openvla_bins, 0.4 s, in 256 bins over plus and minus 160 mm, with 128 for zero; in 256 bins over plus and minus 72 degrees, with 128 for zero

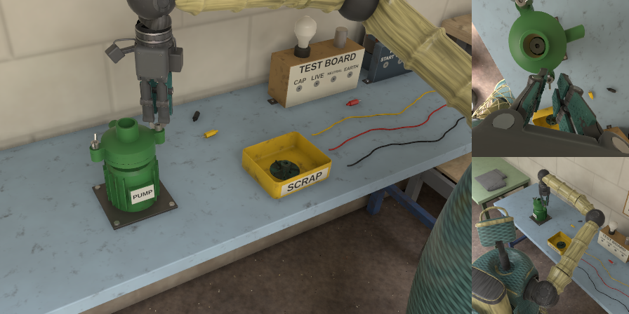R -152 -92 971, -5 78 62, 8 -61 79, 20. Camera 1519, 5 -79 -62

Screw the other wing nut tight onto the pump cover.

128 137 136 129 104 109 46
